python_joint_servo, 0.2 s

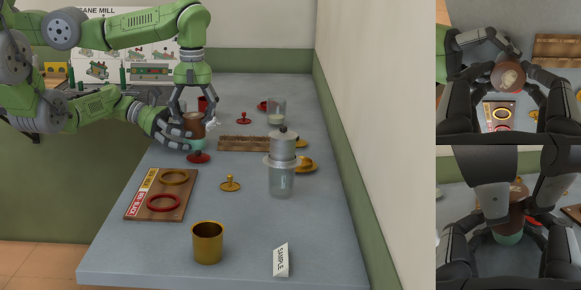R joints -55 9 16 58 68 113 -29, 512 3 35, 75 -61 -26, -63 -78 0, 50, tips 19 -35 147, 18 31 145, -18 31 146, -18 -35 146. L joints -24 -1 78 25 135 127 -45, 516 3 81, 1 0 -100, 92 -40 1, 38, tips 20 26 145, 18 -28 146, -18 -27 145, -18 26 145. Torso joints 738. Base. Camera 205 -1190 504, 28 89 -37, 95 -30 -1
right.servo_j([-0.967, 0.156, 0.281, 1.021, 1.194, 1.973, -0.514])
right.gripper.move(0.050)
right.move_thumb(0.019, -0.035, 0.147)
right.move_index(0.018, 0.031, 0.145)
right.move_middle(-0.018, 0.031, 0.146)
right.move_ring(-0.018, -0.035, 0.146)
left.servo_j([-0.421, -0.011, 1.359, 0.435, 2.351, 2.222, -0.779])
left.gripper.move(0.038)
left.move_thumb(0.020, 0.026, 0.145)
left.move_index(0.018, -0.028, 0.146)
left.move_middle(-0.018, -0.027, 0.145)
left.move_ring(-0.018, 0.026, 0.145)
torso.move(0.738)
base.move(0.000, 0.000, 0.000)

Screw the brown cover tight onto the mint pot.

right.servo_j([-0.969, 0.149, 0.283, 1.028, 1.195, 1.961, -0.514])
right.gripper.move(0.034)
right.move_thumb(0.019, -0.013, 0.141)
right.move_index(0.018, 0.006, 0.138)
right.move_middle(-0.018, 0.005, 0.138)
right.move_ring(-0.018, -0.005, 0.138)
left.servo_j([-0.417, -0.009, 1.358, 0.394, 2.388, 2.172, -1.039])
left.gripper.move(0.023)
left.move_thumb(0.018, -0.004, 0.131)
left.move_index(0.018, 0.018, 0.123)
left.move_middle(-0.018, 0.017, 0.122)
left.move_ring(-0.018, -0.018, 0.122)
